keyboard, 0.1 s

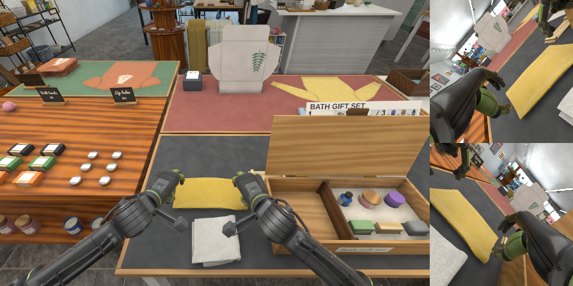R 86 554 361, -1 91 42, -31 -40 86, 40, tips 15 19 125, 23 74 125, 6 74 125, -10 40 66, -21 39 60. L -127 552 369, 2 92 40, -31 39 -87, 41, tips 15 -19 125, 24 -74 125, 6 -74 125, -10 -40 66, -21 -39 59. Base. Head 0 43. Camera 638, 0 68 73, 100 0 0

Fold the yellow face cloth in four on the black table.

R> a4 r1 k1 q3 l1 x1 L> d5 r1 w5 k1 e3 j1
